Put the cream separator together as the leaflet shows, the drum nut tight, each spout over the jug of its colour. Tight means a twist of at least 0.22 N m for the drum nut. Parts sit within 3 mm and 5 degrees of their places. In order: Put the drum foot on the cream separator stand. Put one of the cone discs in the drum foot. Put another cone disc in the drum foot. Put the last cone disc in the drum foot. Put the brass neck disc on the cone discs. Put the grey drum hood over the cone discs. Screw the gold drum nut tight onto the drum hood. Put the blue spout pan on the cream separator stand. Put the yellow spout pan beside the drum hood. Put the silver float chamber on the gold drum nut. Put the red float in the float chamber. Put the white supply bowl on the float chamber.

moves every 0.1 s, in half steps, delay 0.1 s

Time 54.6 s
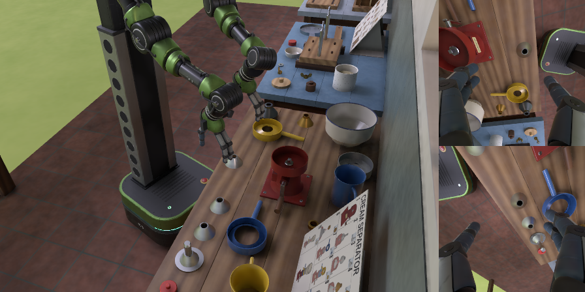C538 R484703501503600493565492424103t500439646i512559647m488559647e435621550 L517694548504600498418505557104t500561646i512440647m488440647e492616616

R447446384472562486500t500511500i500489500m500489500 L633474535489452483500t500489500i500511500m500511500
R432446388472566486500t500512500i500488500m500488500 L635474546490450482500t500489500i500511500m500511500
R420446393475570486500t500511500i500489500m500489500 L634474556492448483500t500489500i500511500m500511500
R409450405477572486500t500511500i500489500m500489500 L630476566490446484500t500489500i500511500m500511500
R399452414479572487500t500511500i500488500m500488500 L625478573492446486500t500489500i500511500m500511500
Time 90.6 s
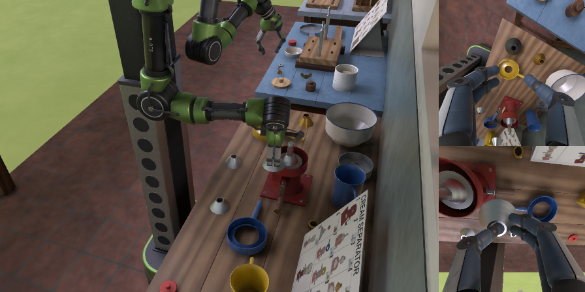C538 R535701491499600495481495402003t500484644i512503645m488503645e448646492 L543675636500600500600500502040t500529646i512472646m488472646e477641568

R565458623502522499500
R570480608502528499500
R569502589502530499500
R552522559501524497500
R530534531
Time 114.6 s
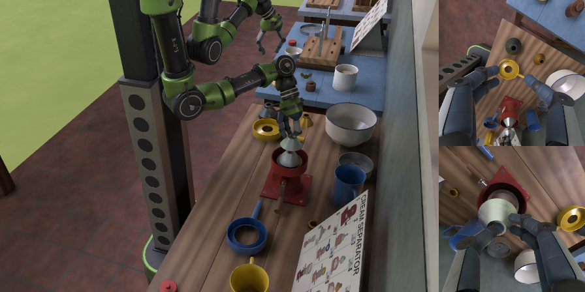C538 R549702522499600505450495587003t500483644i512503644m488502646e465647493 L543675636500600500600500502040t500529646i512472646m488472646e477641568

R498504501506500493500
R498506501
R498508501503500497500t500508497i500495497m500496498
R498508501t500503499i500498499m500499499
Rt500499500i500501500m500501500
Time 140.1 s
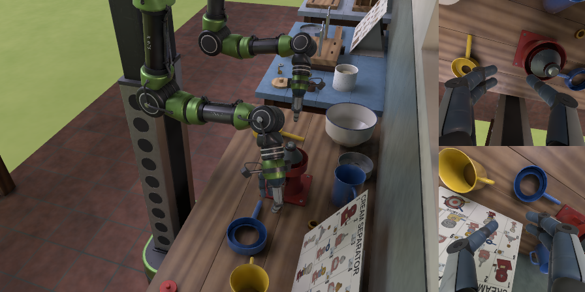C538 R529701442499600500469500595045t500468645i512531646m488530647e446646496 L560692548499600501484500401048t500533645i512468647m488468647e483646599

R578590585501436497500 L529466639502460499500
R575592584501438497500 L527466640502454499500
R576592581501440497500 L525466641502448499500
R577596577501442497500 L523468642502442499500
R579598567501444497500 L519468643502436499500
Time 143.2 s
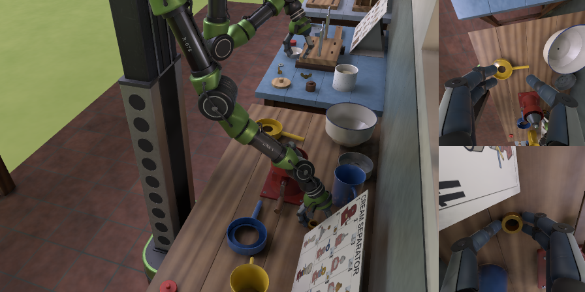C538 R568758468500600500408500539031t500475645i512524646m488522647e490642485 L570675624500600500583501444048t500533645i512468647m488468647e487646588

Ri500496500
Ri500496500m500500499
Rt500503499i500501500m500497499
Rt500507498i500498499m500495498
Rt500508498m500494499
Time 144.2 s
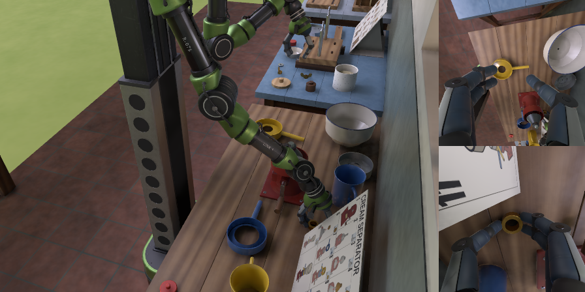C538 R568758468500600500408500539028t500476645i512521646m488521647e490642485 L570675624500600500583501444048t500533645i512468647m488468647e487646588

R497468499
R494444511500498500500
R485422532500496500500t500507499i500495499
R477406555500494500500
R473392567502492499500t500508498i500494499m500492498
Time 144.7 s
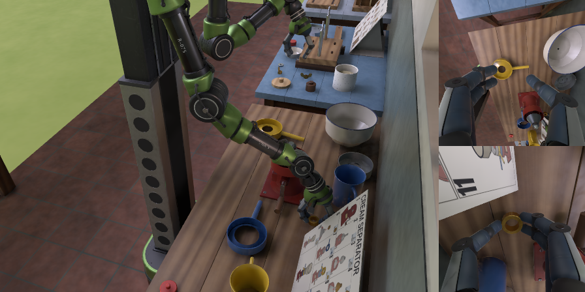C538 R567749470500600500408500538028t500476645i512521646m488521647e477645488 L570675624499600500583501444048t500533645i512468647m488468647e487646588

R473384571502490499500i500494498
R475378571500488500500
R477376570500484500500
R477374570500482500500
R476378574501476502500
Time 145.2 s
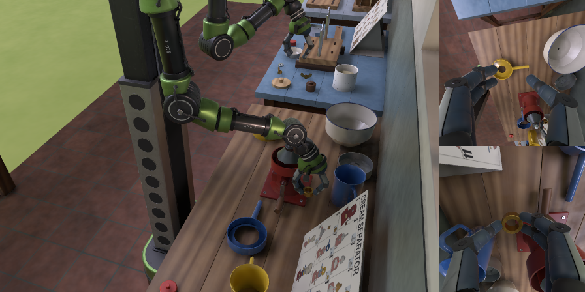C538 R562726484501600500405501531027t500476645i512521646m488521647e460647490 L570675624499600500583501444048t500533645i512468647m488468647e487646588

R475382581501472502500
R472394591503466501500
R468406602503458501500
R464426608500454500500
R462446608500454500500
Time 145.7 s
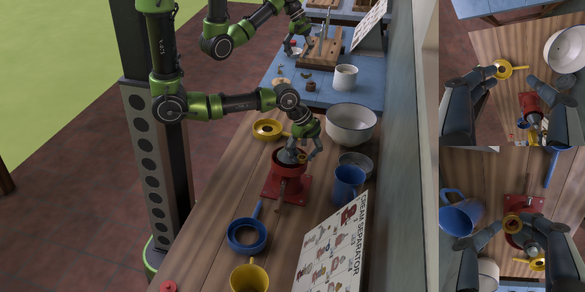C538 R557704502500600500400500509027t500476645i512520646m488521647e453647489 L570675624499600500583501444048t500533645i512468647m488468647e487646588

R465470594500460500500
R474492569503470501500
R484506541503480501500
R491514521
R495512509
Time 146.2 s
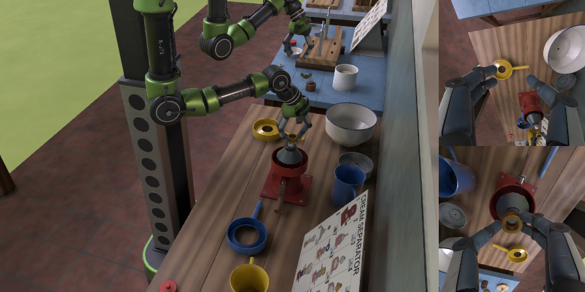C538 R551700517500600500401500486027t500476645i512520646m488521647e452647487 L570675624500600500583501444048t500533645i512468647m488468647e487646588

hold
hold
hold
hold
R500502500
R500506500
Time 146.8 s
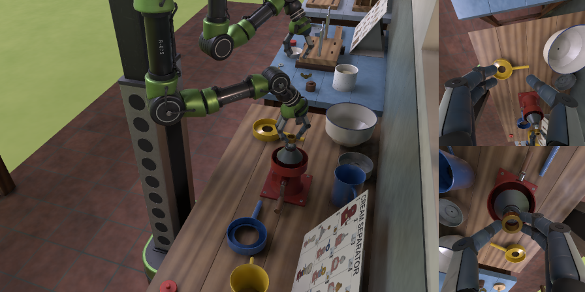C538 R551702517500600500401500485027t500476645i512520646m488521647e452647487 L570675624500600500583501444048t500533645i512468647m488468647e487646588

R500510500
R500512500498502501500
R500514500
R500514500
hold
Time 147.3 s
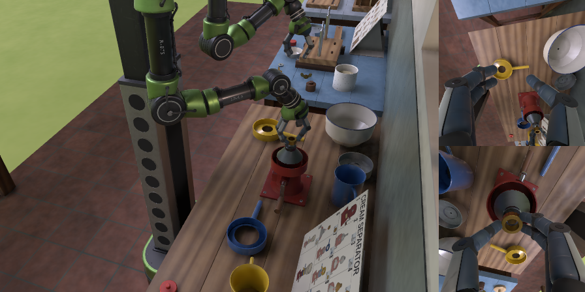C538 R552704518500600500401500486027t500476645i512520646m488521647e453647488 L570675624499600500583501444048t500533645i512468647m488468647e487646588

R497506499
hold
R497498499
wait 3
Rm500491497
hold
hold
R497500499501502497500
R496500500
hold
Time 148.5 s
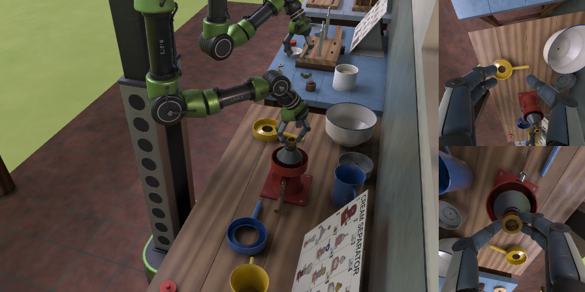C538 R552705517500600500401500486027t500476645i512520646m488521646e452647487 L570675624500600500583501444048t500533645i512468647m488468647e487646588

R496500500500524500500
R496500500500562500500
R498500501500598500500
R498500501500624500500
R500500500499640498500
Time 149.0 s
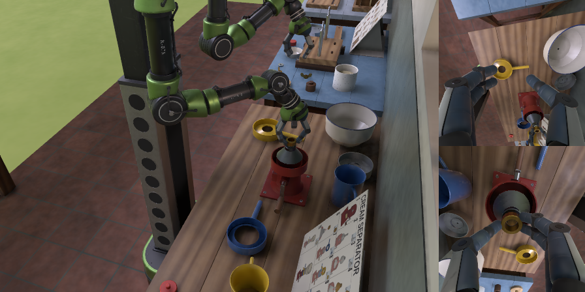C538 R551705517500600500402499520027t500476645i512520646m488520646e455647488 L570675624500600500583501444048t500533645i512468647m488468647e487646588

R500500500499648498500
R500500500499650498500
R500500500500650500500
R499500498498636501500t500506499i500497500m500495499
R499500498498594501500t500501500i500499500m500499500
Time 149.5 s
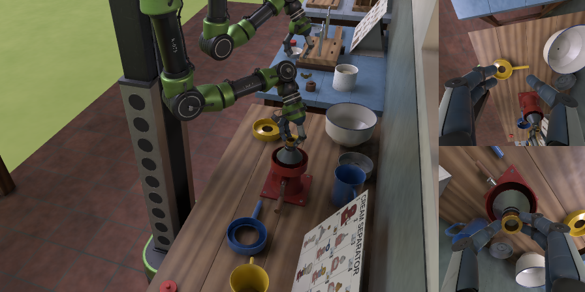C538 R551705518501600502464499593027t500476645i512520646m488520646e469646495 L570675624500600500583501444048t500533645i512468647m488468647e487646588

R497500499498536501500t500499500i500501500m500501500
R497500499499464503500t500497500i500502500m500502500
R497500499499406503500i500502500m500502500
R497498499500370500500m500502500
R495498498499356498500
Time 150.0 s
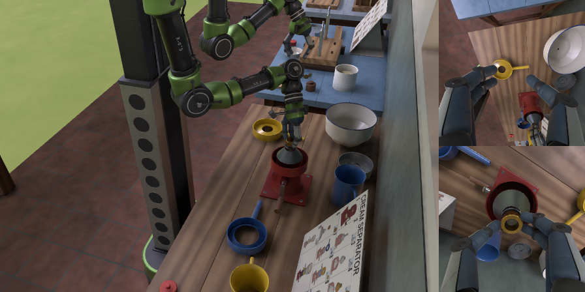C538 R552705518500600501462499593033t500473645i512523646m488523647e467647494 L570675624499600500583501444048t500533645i512468647m488468647e487646588

R495498498499350498500t500501500
R497498499498350496500i500502500m500503500
R499498498500356496500
R502496499502366495500t500499500i500497500m500496500
R502496499502404495500
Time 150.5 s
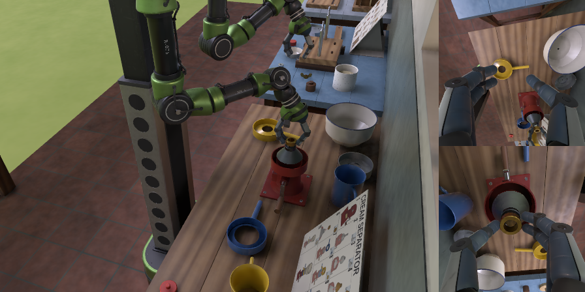C538 R551706517498600500402498518036t500472645i512524646m488526647e454647488 L570675624499600500583501444048t500533645i512468647m488468647e487646588

Ri500496500
Ri500496500m500495500
R500498500501498497500t500501500i500500501m500499500
R497498499500536500500t500504499i500498499m500497499
R497500499500576500500t500508498i500496498m500495498
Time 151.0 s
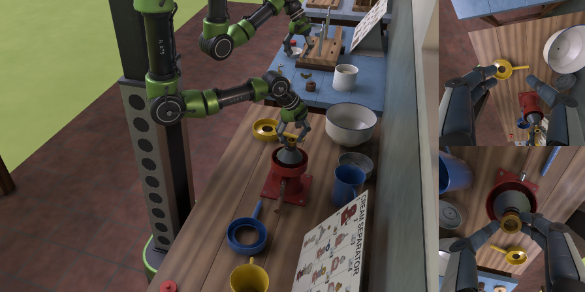C538 R551705517500600500401500487031t500472645i512521647m488520647e452647487 L570675624500600500583501444048t500533645i512468647m488468647e487646588

R500500500500612500500t500509497i500494497m500493497
R500500500499632498500t500505499i500497500m500496499
R500498500499644498500t500506499i500496500m500495499
R500498500499650498500t500507499m500494499
R502498499499652498500t500508498i500495498m500493498
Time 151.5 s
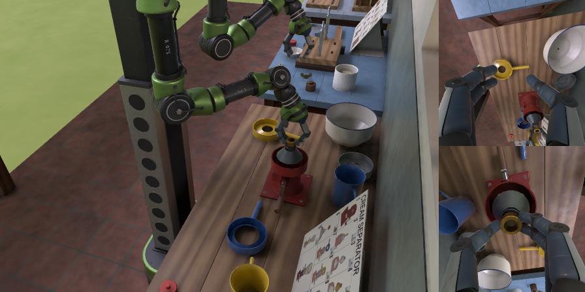C538 R551705518499600501421499561028t500474645i512519646m488520646e461647491 L570675624500600500583501444048t500533645i512468647m488468647e487646588

R502498499497652499500
R499498498497622499500t500504499i500497499m500497499
R499498498t500499500i500500501m500501500
R499498498498506501500t500498500i500502500m500502500
R497498499498438501500t500496500i500503500m500502500
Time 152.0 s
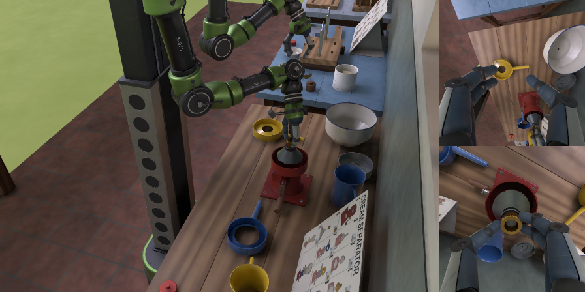C538 R551705518501600500490500600030t500474645i512520647m488521647e472646496 L570675624499600500583501444048t500533645i512468647m488468647e487646588

R497498499500388500500t500497500m500502500
R496498500500362500500t500499500
R497498499499352498500t500502500i500503500m500503500
R497498499499350498500i500504500m500504500
R499498498498352496500m500503500
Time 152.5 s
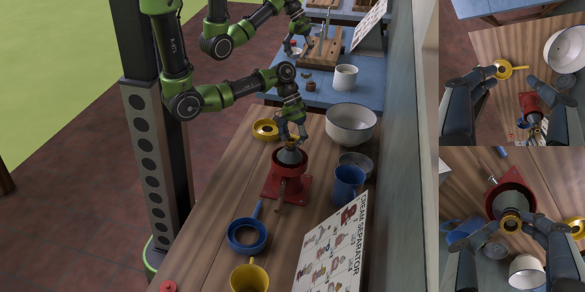C538 R551705518499600501424499565035t500472645i512524647m488524647e459647490 L570675624500600500583501444048t500533645i512468647m488468647e487646588

R499498498500358496500t500501501
R502496499501378493500t500499501i500495500m500495500
R502496499501420493500i500495500
R502496499502460495500i500495500m500495500
Ri500495500m500495500
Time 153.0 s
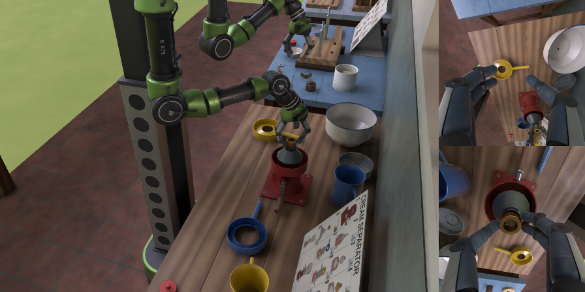C538 R551705517500600500401500488034t500471646i512522647m488522647e452647487 L570675624499600500583501444048t500533645i512468647m488468647e487646588

R499498498502512499500i500495500m500495500
R497500499500552500500t500504499i500498499m500498499
R498500501500592500500t500508498i500496498m500496498
R501500502500622500500t500511497i500495498m500493497
R501498502499638498500
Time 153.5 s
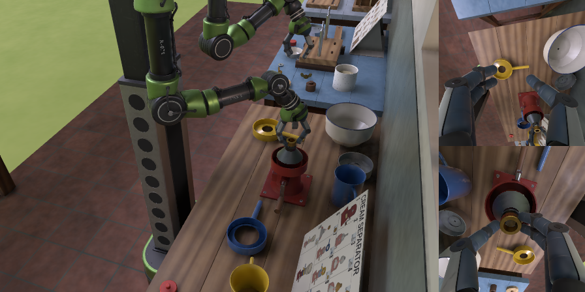C538 R551706517499600500401499515029t500473645i512519646m488520646e455647488 L570675624500600500583501444048t500533645i512468647m488468647e487646588

R500498500499648498500i500494499m500492498
R500498500499652498500i500494498
R500498500497652499500
R499498498497644499500t500507498i500495498m500494498
R499496498496604502500t500502500i500499500m500498500
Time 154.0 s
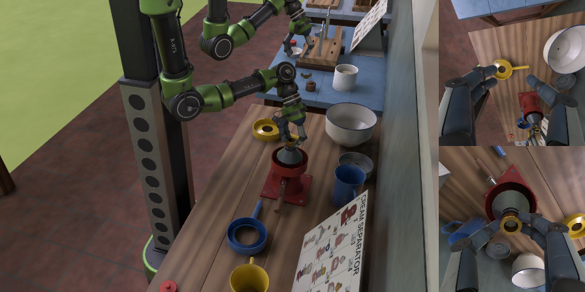C538 R551706518501600502460499592028t500474645i512519646m488519646e468646494 L570675624500600500583501444048t500533645i512468647m488468647e487646588

R499496498498550501500t500499500i500501500m500501500
R499498498499478503500t500498500i500502500m500502500
R497498497498416501500t500497500i500502500m500502500
R495498498498376501500
R495498498500358500500t500501500m500501500
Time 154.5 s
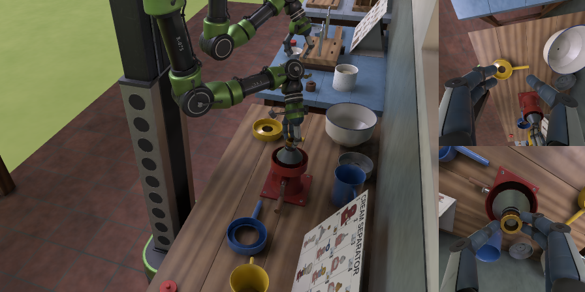C538 R552706518500600501466500594033t500471645i512522646m488522647e467647494 L570675624499600500583501444048t500533645i512468647m488468647e487646588

R497498497499352498500t500503500
R497498499499350498500t500502500i500504500m500504500
R499498498500354496500
R499498498500362496500t500499500i500499500m500498500
R501498497501394493500i500495500m500494500
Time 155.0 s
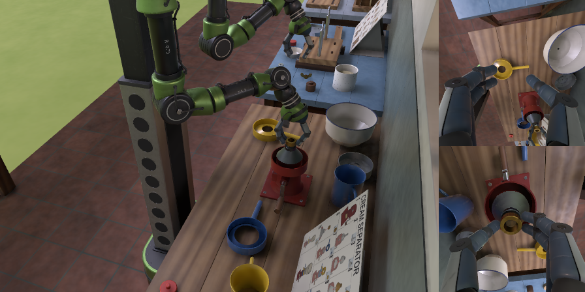C538 R551706518498600500402498522036t500472645i512525646m488525647e454647488 L570675624499600500583501444048t500533645i512468647m488468647e487646588

Ri500495500
R500498500i500495500m500495500
R500498500501494497500t500501500i500499500m500498499
R498498501500528500500t500505499i500497499m500496498
R498500501501568502500t500509498i500495498m500494498
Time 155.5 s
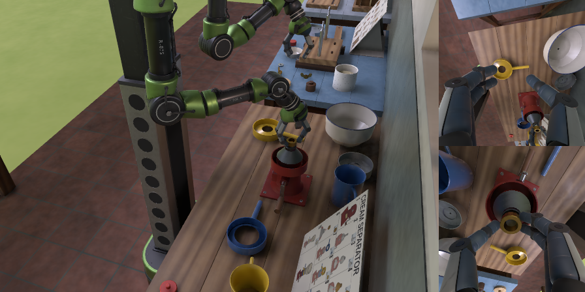C538 R551706517501600500401501486031t500472645i512520647m488520647e452647487 L570675624500600500583501444048t500533645i512468647m488468647e487646588

R498500501501606502500t500509498i500494498m500492498
R500498500500630500500t500509498i500493498m500491498
R500498500499644498500
R500498500499650498500
R500498500499652498500
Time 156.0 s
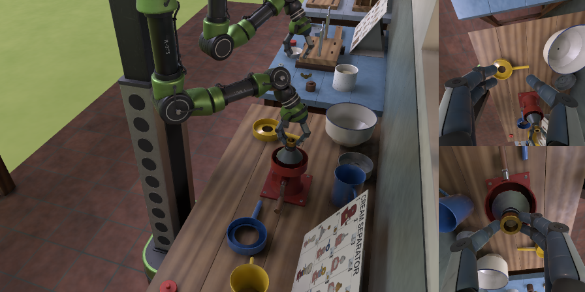C538 R551706518499600501419499558028t500474645i512519646m488519647e461647491 L570675624499600500583501444048t500533645i512468647m488468647e487646588

R501498497497652499500
R501498497497630499500
R499498498496586502500
R498498496498544501500
hold
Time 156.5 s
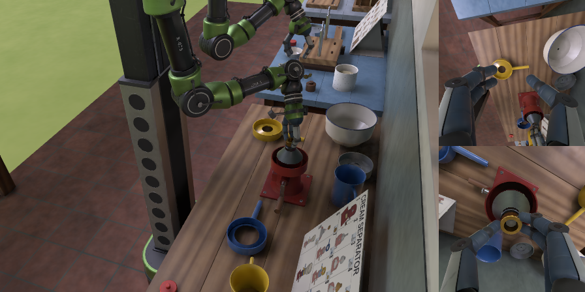C538 R551706518501600500491500600028t500474645i512519646m488519647e472646496 L570675624499600500583501444048t500533645i512468647m488468647e487646588

R497498497500506500500
hold
hold
hold
R497498499500496500500t500505499i500496499m500495498
R497498499500488500500t500501500i500499500m500499500
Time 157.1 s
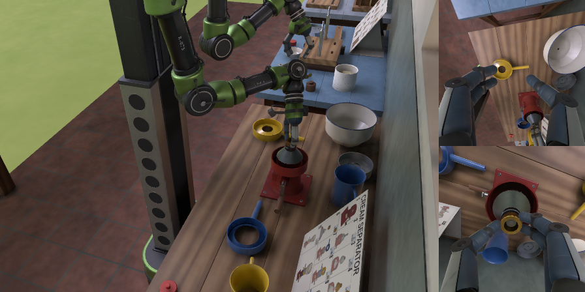C538 R551706518501600500496500600028t500474645i512519646m488519647e473646497 L570675624499600500583501444048t500533645i512468647m488468647e487646588

R497498499500450500500t500499500i500501500m500501500
R497498499500406500500t500497500i500503500m500503500
R497500497500372500500t500497500m500503500
R497500497500356500500
R497498497499350498500t500501500i500501500
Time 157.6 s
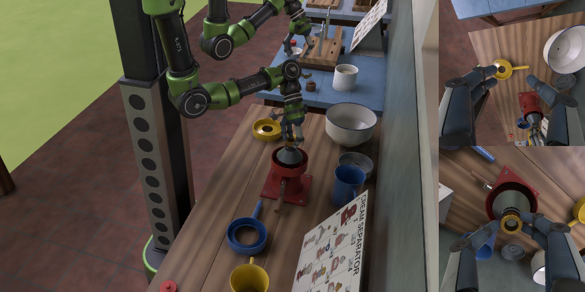C538 R551706518500600500449499586034t500471645i512522647m488523647e464647492 L570675624499600500583501444048t500533645i512468647m488468647e487646588

R497498499501350497500t500502500i500503500m500505500
R499496498500354496500i500504500m500504499
R502496499502362495500t500499500i500498500m500496499
R502496499501394493500i500495500
Ri500495500m500495500
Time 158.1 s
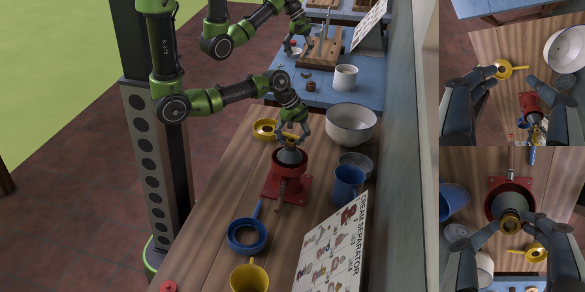C538 R551706517498600500400498504036t500471645i512524647m488524647e453647488 L570675624499600500583501444048t500533645i512468647m488468647e487646588

Ri500495500m500495500
R500498500501494497500t500502500i500499500m500499500
R498498501502528499500t500506499i500497499m500497499
R500500500500568500500t500509498i500495498m500495498
R500500500500604500500t500509498i500494498m500493498
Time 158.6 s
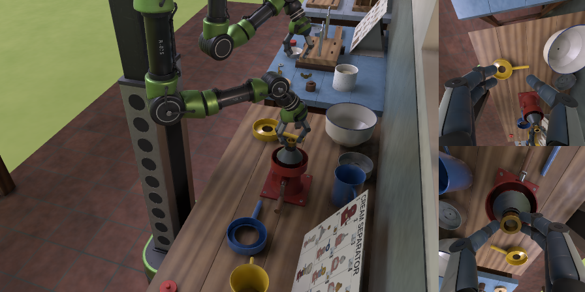C538 R551706517500600500400500493030t500473645i512520646m488520646e452647487 L570675624500600500583501444048t500533645i512468647m488468647e487646588

R500498500500630500500t500509498i500493498m500492498
R500498500499642498500
R500498500499650498500m500493498
R500498500499652498500t500509498
R500498500497652499500
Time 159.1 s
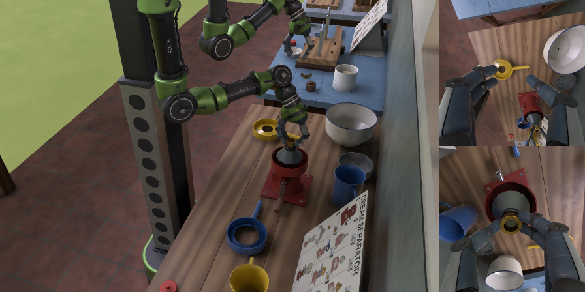C538 R551706518500600501432499574028t500474645i512519646m488519646e464647492 L570675624500600500583501444048t500533645i512468647m488468647e487646588

R499498498497630499500t500505499i500496499m500496499
R499498498498584501500t500501500i500499500m500499500
R499498498498520501500t500498500i500501500m500501500
R499498498498450501500t500497500i500502500m500502500
R497498497500398500500t500497500i500502500m500502500
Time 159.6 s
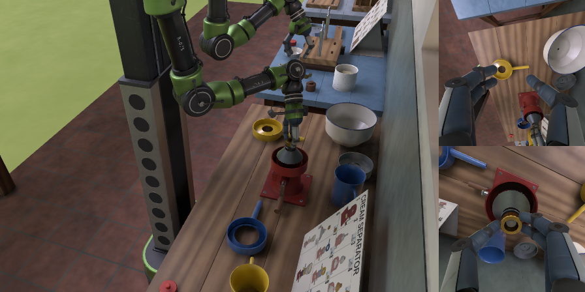C538 R552706518501600500487500599031t500473645i512520647m488521647e471646496 L570675624499600500583501444048t500533645i512468647m488468647e487646588

R497500497500368500500
R497498497500354500500t500501500
R497498499499348498500t500503500
R499498498500350496500t500502500i500504500m500504500
R499498498500356496500
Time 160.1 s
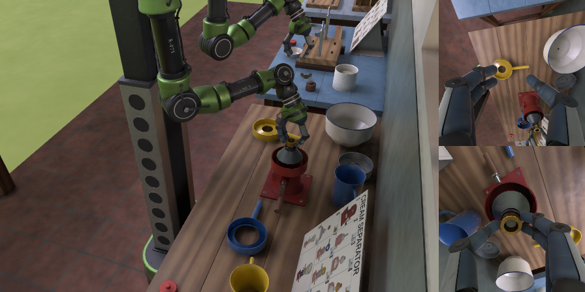C538 R551706518498600500414498551033t500472645i512522647m488522647e458647489 L570675624500600500583501444048t500533645i512468647m488468647e487646588

R502496499501372493500t500499500i500495500m500495500
R502496499501412493500i500495500m500495500
Ri500495500m500494500
Rt500501500i500499500m500499500
R498498501502504499500t500505499i500497499m500497499
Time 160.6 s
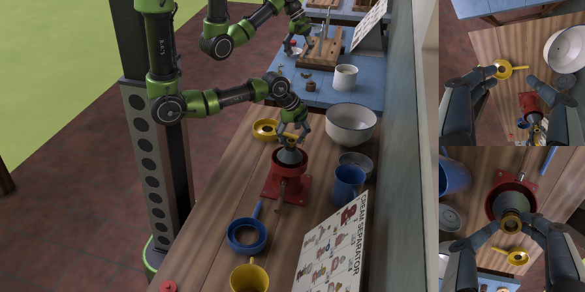C538 R551706517500600500401500486032t500471645i512521647m488521647e452647487 L570675624500600500583501444048t500533645i512468647m488468647e487646588

R498498501500544500500t500508498i500494498m500494498
R498498501500584500500t500509497i500493497m500493497
R500498500500618500500t500508498
R500498500499636498500t500509498i500493498m500493498
R500498500499646498500
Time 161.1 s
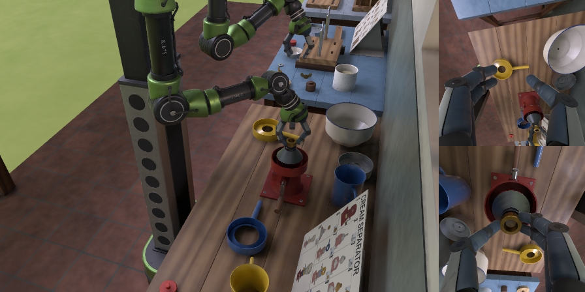C538 R551706518499600501404499529028t500474644i512519646m488519646e456647489 L570675624499600500583501444048t500533645i512468647m488468647e487646588

R500498500499650498500
R500498500499652498500
R499498498497650499500t500507498i500495498m500494498
R499496498498614501500t500503499i500498499m500497499
R499496498498562501500t500499500i500501500m500501500
